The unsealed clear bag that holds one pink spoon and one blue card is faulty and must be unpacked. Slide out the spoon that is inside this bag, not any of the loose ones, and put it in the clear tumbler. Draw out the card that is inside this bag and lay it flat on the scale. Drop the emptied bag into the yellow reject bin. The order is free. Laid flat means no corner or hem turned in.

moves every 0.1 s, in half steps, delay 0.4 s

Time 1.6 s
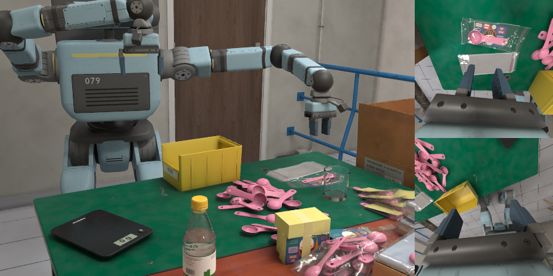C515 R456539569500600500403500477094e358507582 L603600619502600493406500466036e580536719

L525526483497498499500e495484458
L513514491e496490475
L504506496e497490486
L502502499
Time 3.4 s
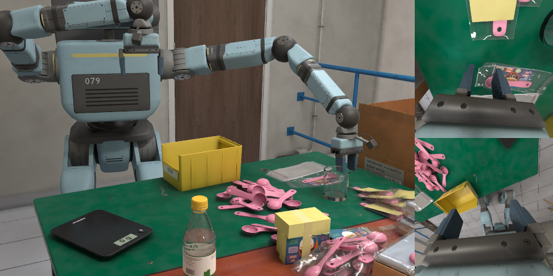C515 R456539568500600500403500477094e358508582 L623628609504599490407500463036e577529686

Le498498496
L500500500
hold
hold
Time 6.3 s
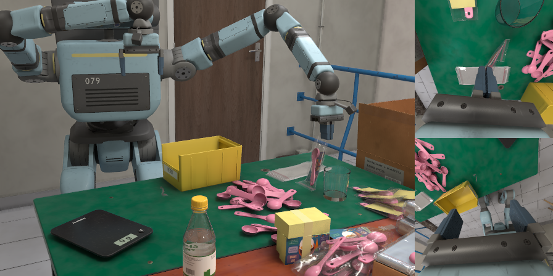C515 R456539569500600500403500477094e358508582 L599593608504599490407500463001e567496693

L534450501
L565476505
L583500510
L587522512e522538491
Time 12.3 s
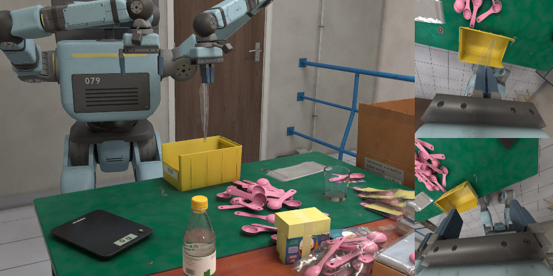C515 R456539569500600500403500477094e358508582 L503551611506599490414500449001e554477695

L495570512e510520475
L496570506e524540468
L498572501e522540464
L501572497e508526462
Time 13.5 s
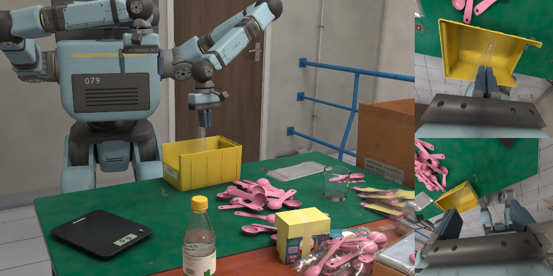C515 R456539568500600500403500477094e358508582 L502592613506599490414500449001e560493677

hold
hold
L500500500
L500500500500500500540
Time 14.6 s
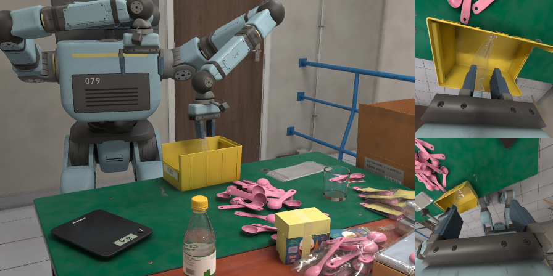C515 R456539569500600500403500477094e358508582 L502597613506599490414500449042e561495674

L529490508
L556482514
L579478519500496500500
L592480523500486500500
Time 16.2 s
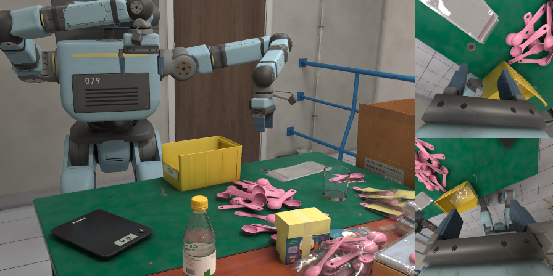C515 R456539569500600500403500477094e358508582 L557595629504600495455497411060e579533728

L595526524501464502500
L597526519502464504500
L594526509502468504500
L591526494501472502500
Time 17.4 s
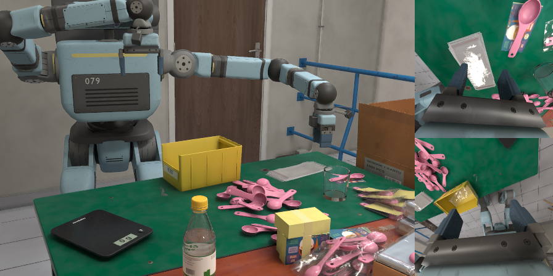C515 R456539569500600500403500477094e358507582 L609610630500600500512500401060e578566724

L540510464499496498500
L523506479
L509502491
L503500496
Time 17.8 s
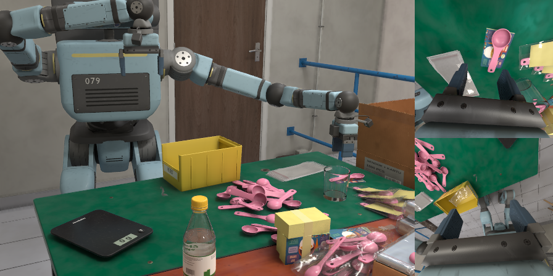C515 R456539568500600500403500477094e358508582 L624615618499600500519500402060e575580703

L501500497
hold
hold
L507510501
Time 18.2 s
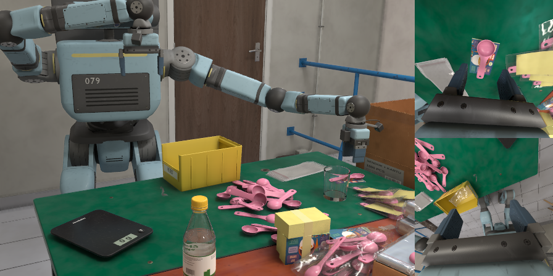C515 R456539568500600500403500477094e358508582 L628616614500600500520500402060e575580698

L514524502
L523542502
L530554503
L524554504
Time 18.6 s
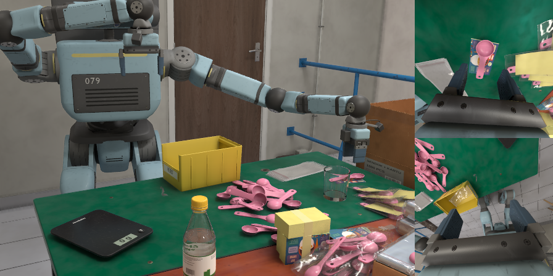C515 R456539569500600500403500477094e358508582 L629616614500600500520500402060e574581698

L512548501
L504536500
L500526500
L500514500
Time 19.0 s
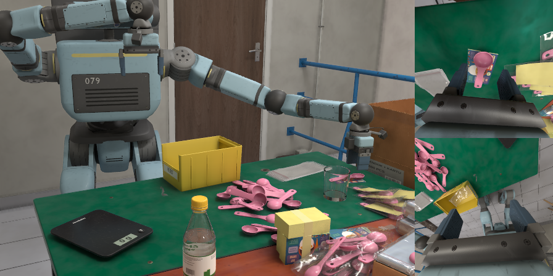C515 R456539569500600500403500477094e358508582 L634626615500600500520500402060e573583694

hold
L500500500
hold
L500500500500500500497
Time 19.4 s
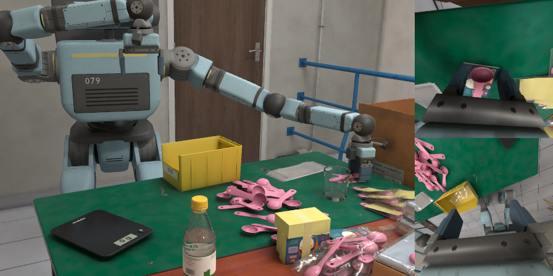C515 R456539569500600500403500477094e358508582 L635633615500600500520500402060e572585693

hold
L500500500500500500497
hold
L500500500500500500497
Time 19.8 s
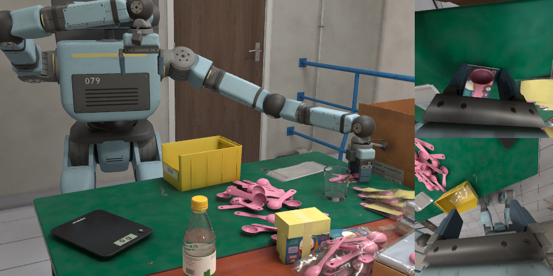C515 R456539569500600500403500477094e358508582 L635634615500600500520500402057e572586693

hold
L500500500500500500497
hold
L500500500500500500497
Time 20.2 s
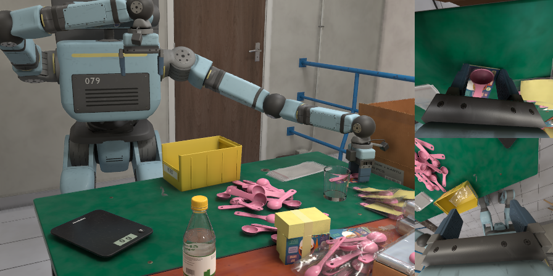C515 R456539569500600500403500477094e358508582 L635634615500600500520500402051e572585693

hold
L500500500500500500497
hold
L500500500500500500497
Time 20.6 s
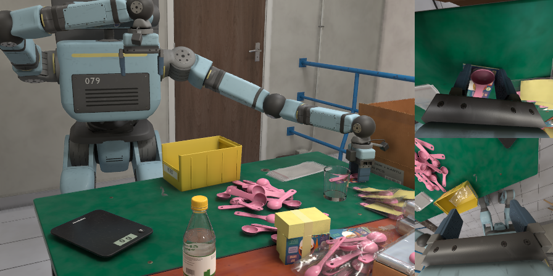C515 R456539569500600500403500477094e358508582 L635634615500600500520500402045e572585693

hold
L500498500
L500484500
L500466500
L499438498501500497500
L497416495502500495500
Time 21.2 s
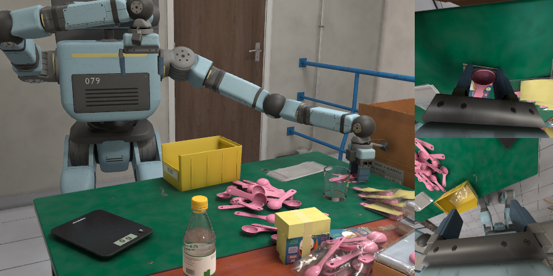C515 R456539569500600500403500477094e358508582 L635633615500600500520500402042e572585693

L493404486504500485500
L488402477505500475500
L484402468508498467500
L481406462508498462500e506472486
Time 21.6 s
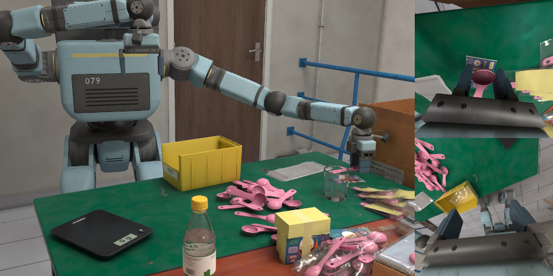C515 R456539569500600500403500477094e358508582 L635621614502600500520500402042e574582694

L475416454509500460500e503476474
L469428444510500457500
L461442430509500455500
L454454422510500453500
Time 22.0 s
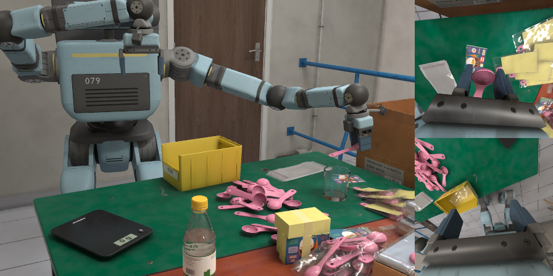C515 R456539569500600500403500477094e358508582 L631599608526596505520500402042e575576693

L452462419510498448500
L452468419512498447500
L459482431511500454500
L469494448508500462500
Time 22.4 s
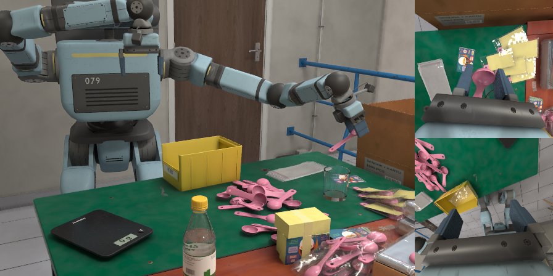C515 R456539569500600500403500477094e358508582 L623586593557581512520500402042e573574681

L484500472504500478500
hold
L500500500
hold
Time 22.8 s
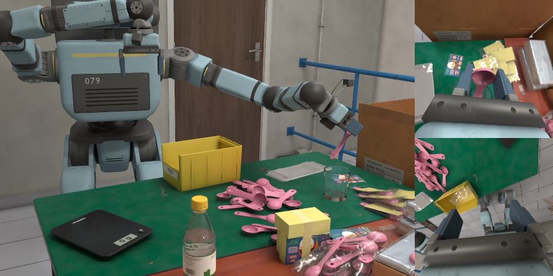C515 R456539568500600500403500477094e358508582 L614581578581556518521500402042e568575668

hold
hold
hold
L502502504
hold
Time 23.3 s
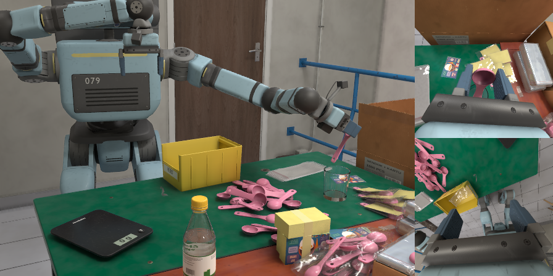C515 R456539568500600500403500477094e358508582 L613581577583553518521500402042e567575667

hold
hold
L499508498
L499520498
L499540498e499508503
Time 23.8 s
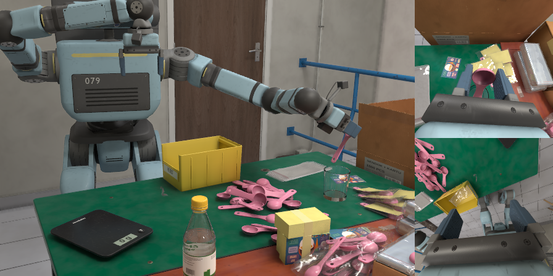C515 R456539569500600500403500477094e358508582 L614581577583553518521500402042e567575667

L497556499
L496566502
L497570499
L497564499
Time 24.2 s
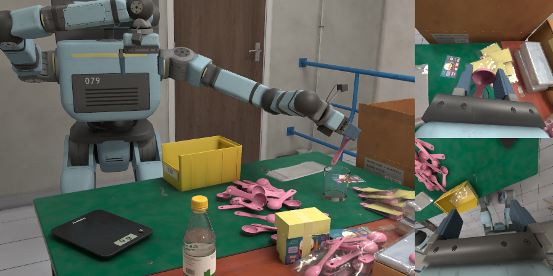C515 R456539569500600500403500477094e358508582 L613586577583553518521500402042e567576667

L498552501
L500536500
L500522500
L499510498
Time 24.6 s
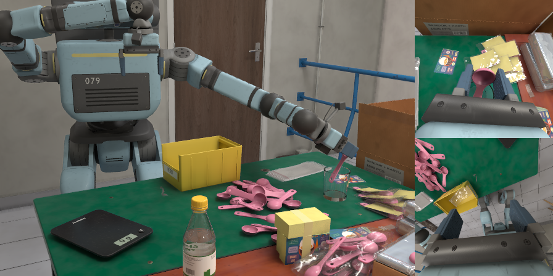C515 R456539568500600500403500477094e358508582 L613601577583553518521500402042e565582668

hold
L500500500
hold
hold
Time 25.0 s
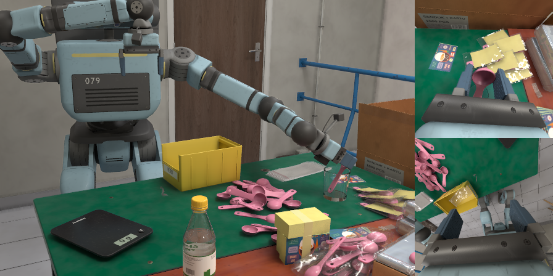C515 R456539568500600500403500477094e358508582 L613606577583553518521500402042e564584668

hold
L499498498
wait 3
L498500501500500500536
hold
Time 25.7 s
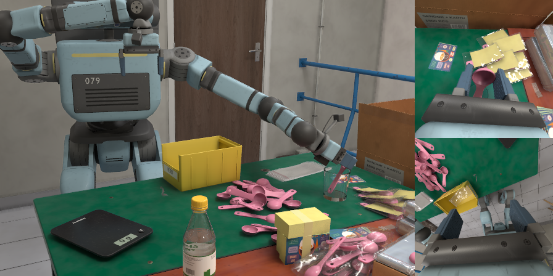C515 R456539569500600500403500477094e358508582 L613606577583553518521500402042e564584668

L500500500
hold
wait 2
L495494498
L487486496
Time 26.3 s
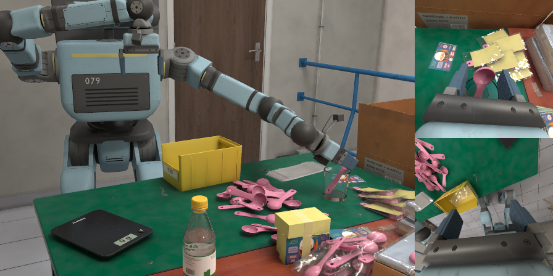C515 R456539569500600500403500477094e358508582 L612606577583553518521500402078e564584668

L475474495
L461458497499500503500e505486497
L460446509497500513500e513480507
L470440529496500527500
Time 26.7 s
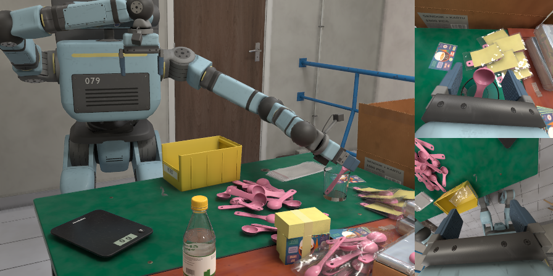C515 R456539569500600500403500477094e358508582 L612605576583553518521500402078e564584668

L493452548491500540500
L519480564488500553500
L539506572488500560500
L547518575488500562500
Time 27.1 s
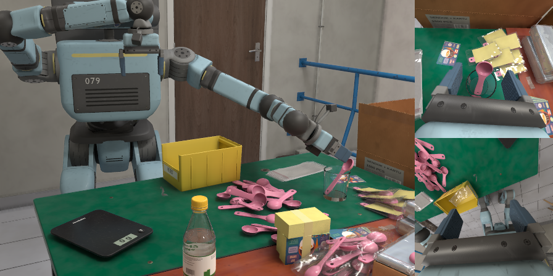C515 R456539568500600500403500477094e358508582 L604595577579559517521500402078e567581670

L548524572488500562500e520492566
L544530570488500560500
L538544562488500555500
L531562552488500553500
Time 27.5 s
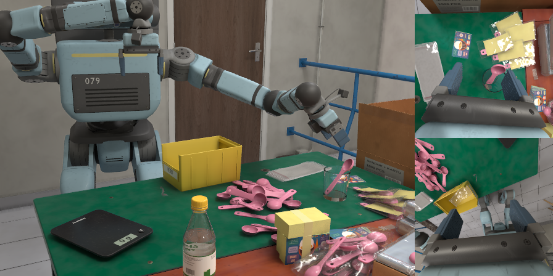C515 R456539568500600500403500477094e358508582 L608592592549586510521500402078e572580684

L523572542490502547500
L517572534491502540500
L511558526495500530500
L506536517498500519500
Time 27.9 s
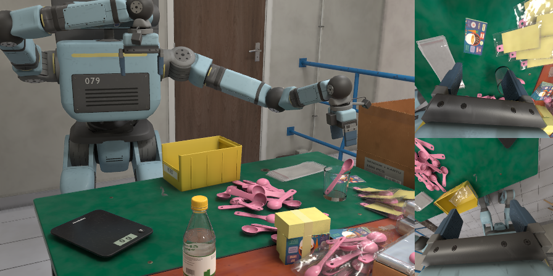C515 R456539569500600500403500477094e358508582 L617601606507600501520500402078e574580694

L504518507498500510500
L502508504
hold
L500500500500500500500
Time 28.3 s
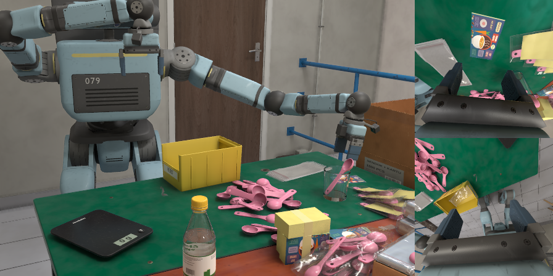C515 R456539569500600500403500477094e358508582 L621615613479598496519500402078e573584696

hold
hold
Le506488504
Le513470513
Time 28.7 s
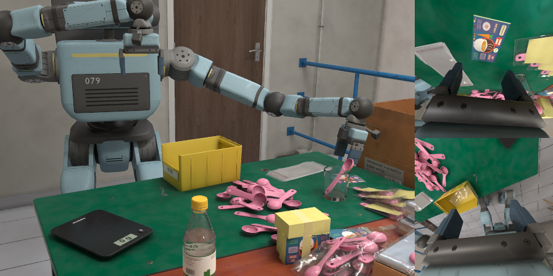C515 R456539568500600500403500477094e358508582 L621616614476597495519500402078e573584696

Le517460516
Le516460514
Le514460511
Le513460509
Le513460507
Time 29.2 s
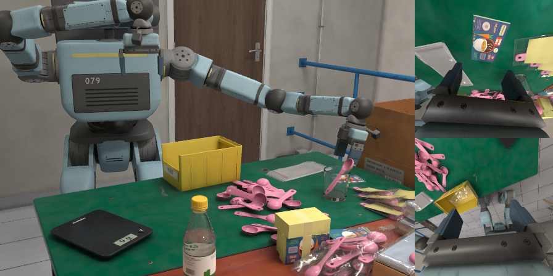C515 R456539569500600500403500477094e358508582 L621616614477597495519500402078e575579698

L500500500e511464504
Le508466503
Le508464503
Le507466501
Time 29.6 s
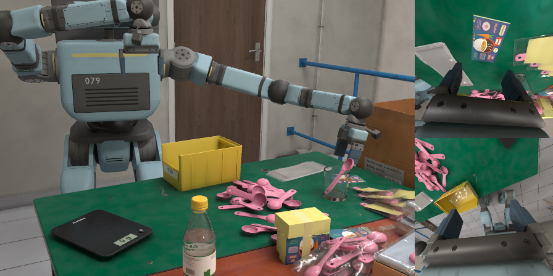C515 R456539569500600500403500477094e358508582 L621616614477597495519500402078e578570700

Le504474500
Le505470497
Le504472498
Le504472496
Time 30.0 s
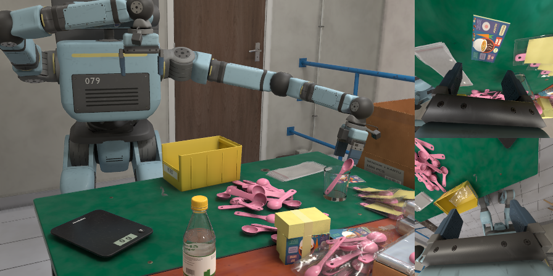C515 R456539569500600500403500477094e358508582 L621616614477597495519500402078e579563701

Le503474496
Le504474494
hold
hold
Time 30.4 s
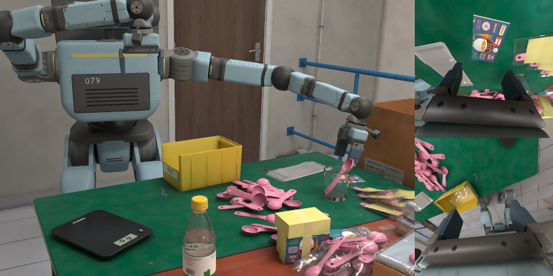C515 R456539569500600500403500477094e358508582 L621616613476597495519500402078e580557700

hold
L497514499
L495530498
L494548496
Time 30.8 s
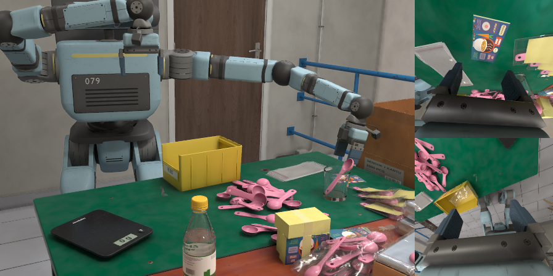C515 R456539569500600500403500477094e358508582 L621616614477597495519500402078e580553700

L491560496
L494554496e497510486
L497540499
L500528500
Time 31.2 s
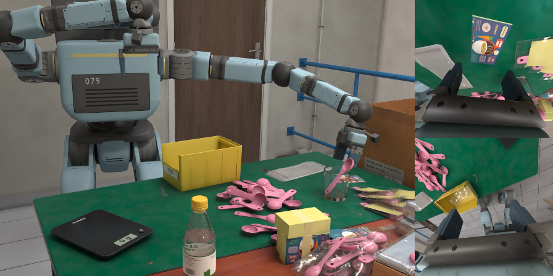C515 R456539569500600500403500477094e358508582 L620622613477597495519500402078e580555699

L500524500
L500514500
hold
hold
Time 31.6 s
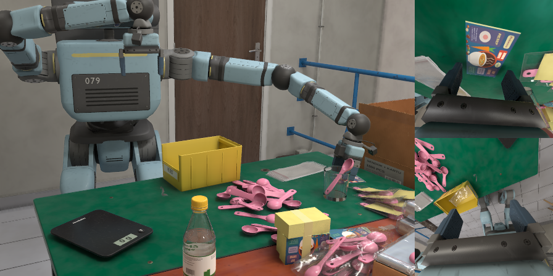C515 R456539569500600500403500477094e358508582 L619632613476597495519500402078e580557696

L500502500501500502483
hold
L500502500500500500500
hold
hold
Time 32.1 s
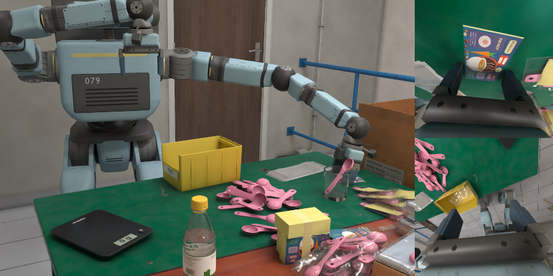C515 R456539569500600500403500477094e358508582 L619633613477597495519500402078e579558695

hold
hold
hold
L499490498
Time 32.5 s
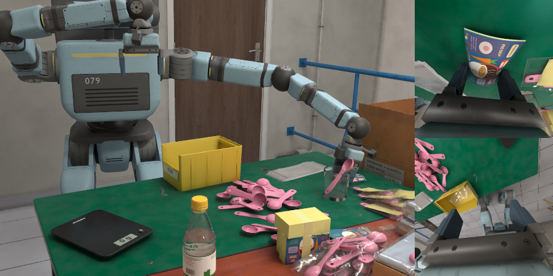C515 R456539569500600500403500477094e358508582 L620634613476597495519500402061e579558695

L499474498
L500454500
L500440500
L501448502
L501466502
L500486500
